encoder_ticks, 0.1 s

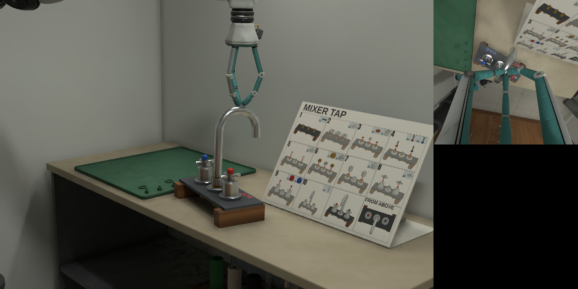R joints 48 105 -58 112 96 -78 143, 335 -632 284, -1 1 -100, -70 -72 0, 6, tips 0 -9 199, 8 5 199, -8 5 199. Torso joints 517. Base. Camera -1253 -1153 571, 91 34 -24, 35 -94 1
2596,3245,1388,3317,3143,1155,3674,6,0,-9,199,8,5,199,-8,5,199,517,0,0,2048

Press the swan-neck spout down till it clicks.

2592,3249,1379,3325,3139,1169,3678,6,0,-10,200,8,5,199,-9,5,200,517,0,0,2048
